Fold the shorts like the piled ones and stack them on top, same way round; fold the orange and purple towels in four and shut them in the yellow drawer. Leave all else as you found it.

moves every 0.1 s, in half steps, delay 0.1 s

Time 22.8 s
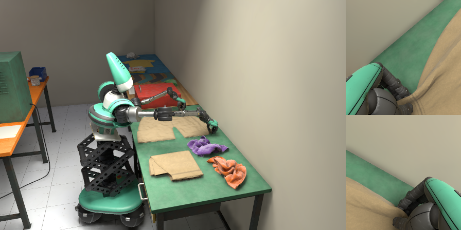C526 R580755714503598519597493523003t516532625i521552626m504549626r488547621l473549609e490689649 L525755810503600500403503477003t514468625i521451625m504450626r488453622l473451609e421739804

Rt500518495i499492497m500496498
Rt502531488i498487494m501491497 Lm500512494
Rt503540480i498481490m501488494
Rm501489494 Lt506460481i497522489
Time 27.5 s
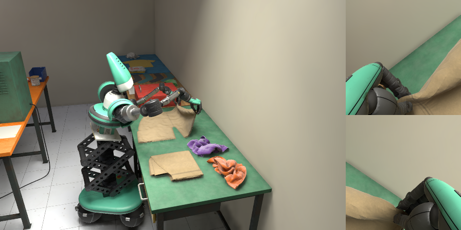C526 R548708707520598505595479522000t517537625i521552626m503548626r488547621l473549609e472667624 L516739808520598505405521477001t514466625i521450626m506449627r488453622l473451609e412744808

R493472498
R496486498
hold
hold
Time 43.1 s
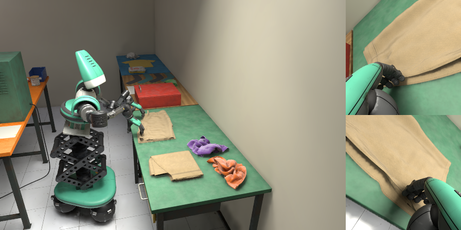C526 R432751700483599496596517523080t515500625i521594625m504595625r488595621l472596607e390684615 L429750766492600498403491477080t515501624i521406625m504406625r488406622l472406607e367749817

R507500469 L507490502e511488506
R507500469 L507490502e511488503
R507500469 L507490502e511488503
R507500469 L507488502e510488502
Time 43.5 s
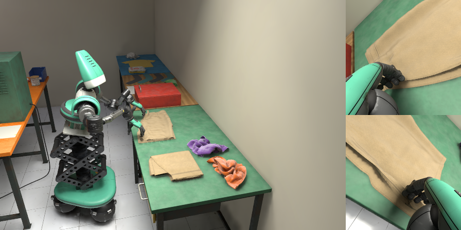C526 R434752693483599496596517523080t515500625i521594625m504595625r487595622l472596607e383691611 L430748766492600498403491477080t515501624i521406625m504406625r488406622l472406607e369747818

R507500469 L507488502e510490502
R507500469 L510488502500500497500
R505500470 L511488503502500496500
R504500469 L511486503502500496500
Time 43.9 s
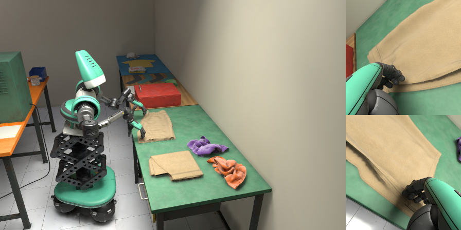C526 R435752686483599496596517523080t515500625i521594625m504595625r487595622l472596607e377697608 L432746767493600498403493477080t515501624i521406625m504406625r488406622l472406607e371745818

R502500468 L513488502502500496500
R501498469m499499501 L514488503502500496500
R501500469 L515486505502500496500
R501500469 L517486503502500496500
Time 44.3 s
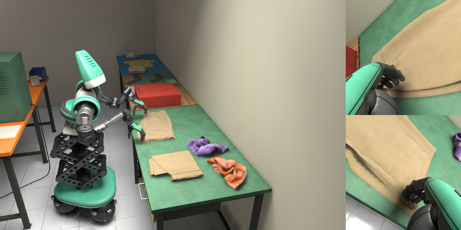C526 R436752680483599496596517523080t515500625i521594625m504594626r487595622l472596607e370705606 L435743768496600499403496477080t515501624i521406625m504406625r488406622l472406607e373744818

R500500467e468522495 L518486505500500494500
R500500467m501501499 L518486505
R498500472 L515488505500500497500
R499500479 L513492502500500497500
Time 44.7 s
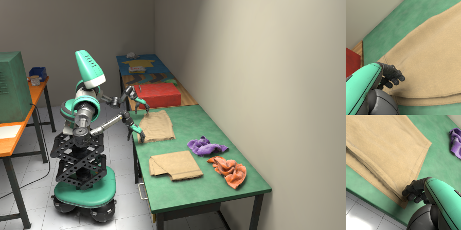C526 R435752672483599496596517523080t515500625i521594625m504595625r487595622l472596607e363710606 L440740768499600500403499477080t515501624i521406625m504406625r488406622l472406607e374742818

R500498489 L508494503
R499498496 L504496502501500499500
hold
R500500500
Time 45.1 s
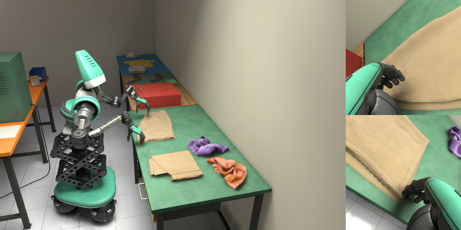C526 R435752671483599496596517523080t515500625i521594625m504595625r487595622l472596607e362711606 L441740769500600500403500477080t515501624i521406625m504406625r488406622l472406607e375741818

hold
R500496500 L499496501
R499484501e499498501 L497484500e495492491
R499468501501498499500e497488503 L497468500e488480484
R499454499e496470501 L499454499500500497500e484464483
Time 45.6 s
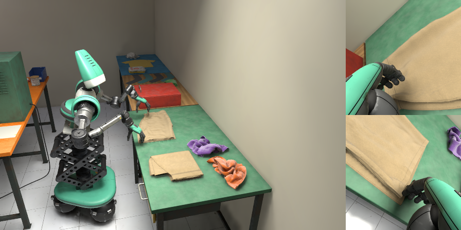C526 R436748671484599496596517523080t515500625i521594625m504595625r487595622l472596607e362710606 L441736769500600500403500477080t515501624i521406625m504406625r488406622l472406607e374739816

R496450498e499462501 L497448500e485458484
R499446499e501458501 L497444500e489454483
R500452500e500456500 L500454500e486456485
R500460500e499452499 L501460499e485456490
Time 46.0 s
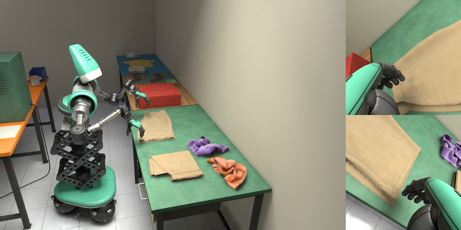C526 R435737671484599496596517524080t515500625i521594625m504595625r487595622l472596607e362701606 L440725769501600500403501477080t515501624i521406625m504406625r488406622l472406607e371730813

R500460500e499450499 L500460500e485458490
R500458500e499450499 L500460500e485458490
R500460500e499450499 L500460500e486458491
R500462500e499450499 L500462500e486458491
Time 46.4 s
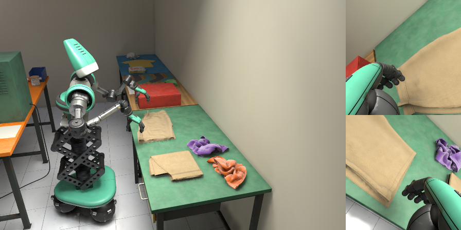C526 R435727671484599496596517524080t515500625i521594625m504595625r487595622l472596607e362690606 L440715769501600500403501477080t515501624i521406625m504406625r488406622l472406607e368720811

R500460500e499450499 L500462500e488458490
R500458500e500450500 L500460500e488458490
R500460500e500450500 L500460500e489460488
R500462500e500454500 L500462500e489462488
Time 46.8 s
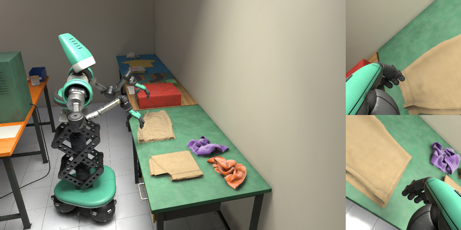C526 R435719671484599496596517524080t515500625i521594625m504595625r487595622l472596607e361679606 L440707769501600500403501477080t515501624i521406625m504406625r488406622l472406607e366711808

R500466500500502500500e500458500 L500468500499500501500e488464487
R500476500e500462503 L501476501e483468485
R500488500499500501500e500482503 Le488484487
Re500502503
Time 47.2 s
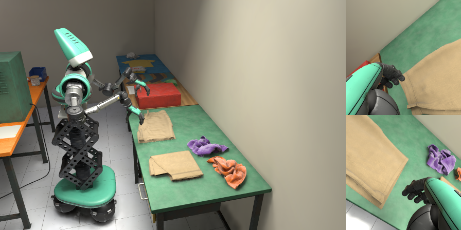C526 R435714671483599496596517523080t515500625i521594625m504595625r487595622l472596607e361672606 L441702769500600500403500477080t515501624i521406625m504406625r488406622l472406607e363705806

L500504500501500501500
hold
L500496500
hold
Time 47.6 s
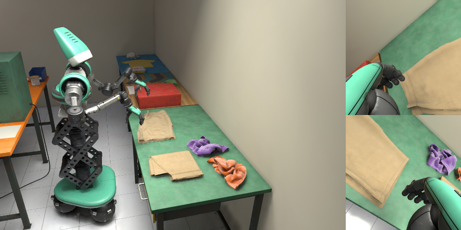C526 R435715671483598496596518523080t515500625i521594625m504595625r487595622l472596607e361673606 L441703769500600500403500477080t515501624i521406625m504406625r488406622l472406607e363705805

B501498500
B502493500
B504486500
B507478500
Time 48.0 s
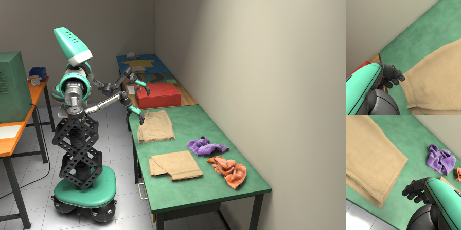C526 R436714669483598496596518523080t515500625i521594625m504595625r487595622l472596607e363673604 L442702767500600500403500477080t515501624i521406625m504406625r488406622l472406607e364705803

R503502494 B509471500
B511465500
B513459500
B515453500
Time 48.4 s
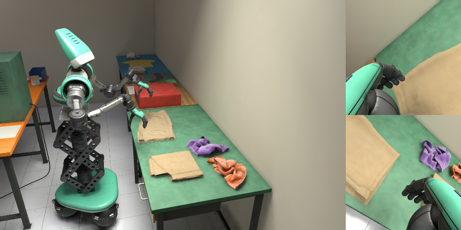C526 R445714656483598496596518523080t515500625i521594625m504595625r487595622l472596607e371673590 L450702753500600500403500477080t515501624i521406625m504406625r488406622l472406607e372705790

B516448500
B518444500
B519440500
B520436501
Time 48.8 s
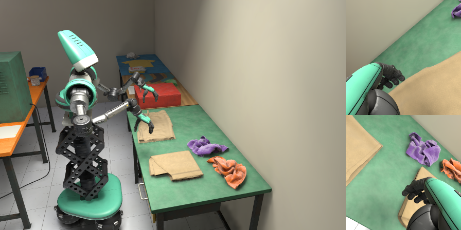C526 R458714634483598496596518523080t515500625i521594625m504595625r487595622l472596607e384673569 L463702732500600500403500477080t515501624i521406625m504406625r488406622l472406607e385705768

B521434501
B522432500
B522431500
B521431500
